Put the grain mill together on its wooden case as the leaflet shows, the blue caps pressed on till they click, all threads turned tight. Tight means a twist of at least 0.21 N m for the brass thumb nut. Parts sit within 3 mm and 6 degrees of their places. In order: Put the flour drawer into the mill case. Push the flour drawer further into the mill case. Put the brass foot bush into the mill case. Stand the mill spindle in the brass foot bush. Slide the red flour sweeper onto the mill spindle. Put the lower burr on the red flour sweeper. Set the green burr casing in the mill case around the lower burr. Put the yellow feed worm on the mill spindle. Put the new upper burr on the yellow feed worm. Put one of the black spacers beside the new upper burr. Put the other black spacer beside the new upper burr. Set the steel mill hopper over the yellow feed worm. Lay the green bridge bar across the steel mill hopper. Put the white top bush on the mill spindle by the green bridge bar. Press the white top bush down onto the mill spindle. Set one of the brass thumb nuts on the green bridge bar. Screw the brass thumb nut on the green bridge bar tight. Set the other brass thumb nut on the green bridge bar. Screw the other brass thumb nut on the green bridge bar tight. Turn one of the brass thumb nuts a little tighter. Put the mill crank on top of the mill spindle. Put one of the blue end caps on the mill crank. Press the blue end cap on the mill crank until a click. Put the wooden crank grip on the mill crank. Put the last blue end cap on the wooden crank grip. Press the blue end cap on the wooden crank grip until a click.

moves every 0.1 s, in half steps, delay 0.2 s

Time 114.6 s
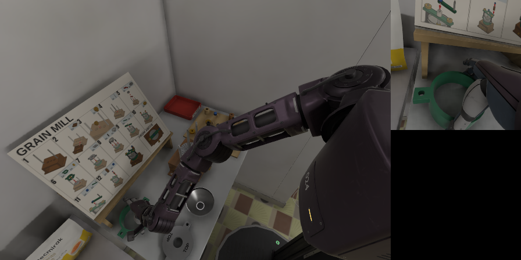C548 R437676302457589483450493586080t498483598i522616586m504601603r488600599l482532545e509601326

Rt503517506m499479502r501485503
Rt500517506m499479502
R501500498t497518505
Rr501490502
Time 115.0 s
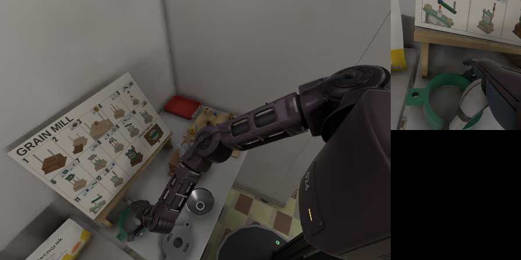C548 R437676301457589483450492586080t506481598i522616586m503592606r489590602l482532545e508601326

hold
hold
R503494499
R505488496e504502514
R509484491e505504516
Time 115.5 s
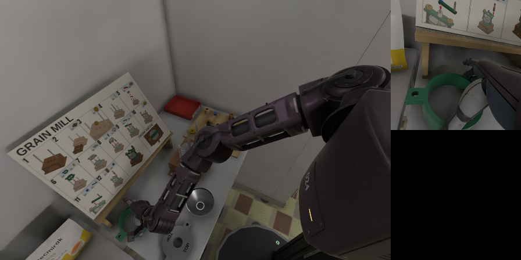C548 R437676301457589483450492586080t505482599i522616586m503592606r489590602l482532545e508601326

R510484490e506504515
Re503502506
R505494496
hold
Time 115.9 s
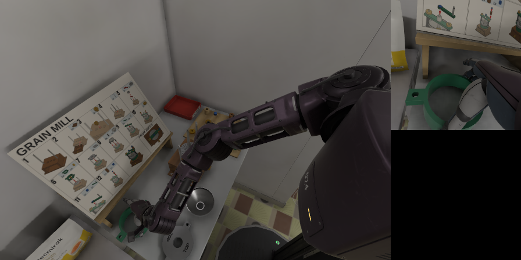C548 R439674300458589483449493586080t505482599i522616586m502592606r488590602l482532545e509601329

hold
hold
R518472492500498500500
R536442488501496498500
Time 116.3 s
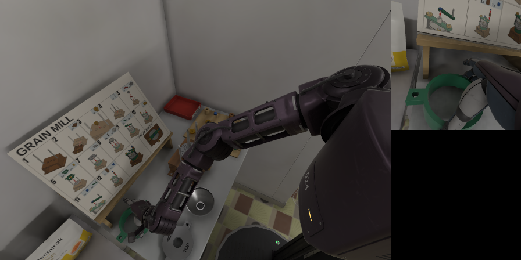C548 R439673300458589482450493586080t506482599i522616586m502592606r488590602l482532545e509602329

R553408495501490498500e494454581
R561388509500482496500e489426594
R563380530499474493500e496404612
R560382553500468491500e516400621
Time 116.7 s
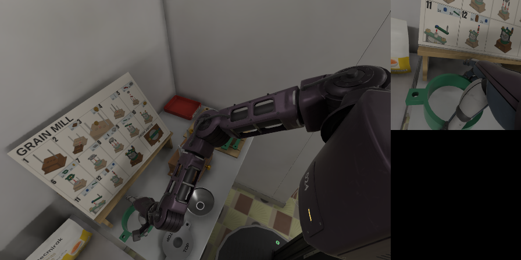C548 R446661299459589481446493584080t506482599i522616586m502592606r488590602l482532545e509598337

R554386573499468493500e540402627
R550390584498472495500e561404625
R548394590497480496500e575410612
R547398594496488500500e592418603
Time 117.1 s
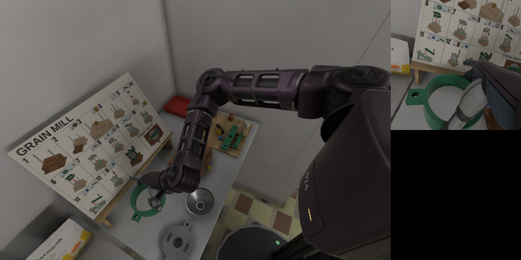C548 R457639310468591473430496571080t506482599i522616586m502592606r488590602l482532545e511579360

R548402595495498504500e605430592
R549408598496506507500e612442578
R555418603497514510500e624454568
R561430609497520510500
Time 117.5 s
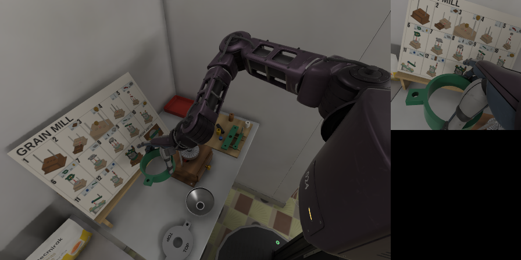C548 R465622326469590469425498566080t506482599i522616586m502592606r488590602l482532545e528564380

R569454611501526510500
R576482608505528507500
R568516592509524505500
R555542567508518502500
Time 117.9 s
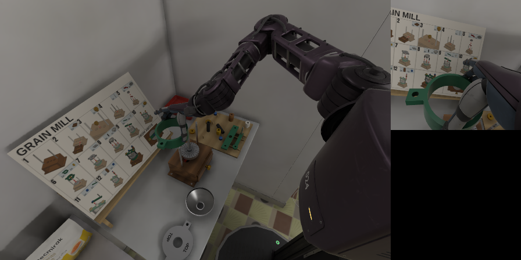C548 R478608351458587473436493577080t506482599i522616586m502592606r488590602l482532545e553557392

R531558535
R509564512
R498564499e479514497
R499556497
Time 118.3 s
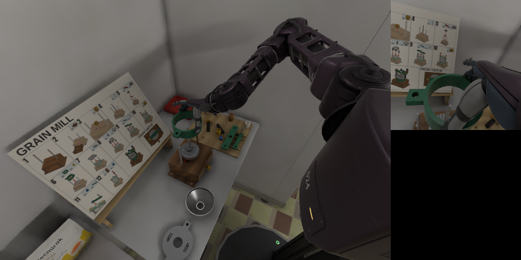C548 R488616363455587481445489583080t506482599i522616586m502592606r488590602l482532545e569561394

R501532498
hold
hold
hold
